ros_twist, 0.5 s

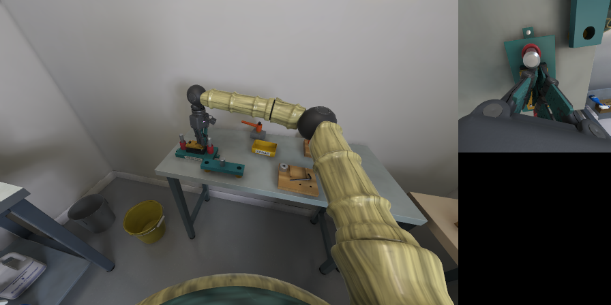R 808 63 940, -5 1 -100, -72 69 5, 3. Camera 136 -9 1385, 78 -8 -62, -10 -99 0

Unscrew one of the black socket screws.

twist: {linear: {x: 0.000, y: 0.000, z: 0.000}, angular: {x: 0.00, y: 0.00, z: 0.01}}
gripper: {position: 0.019}
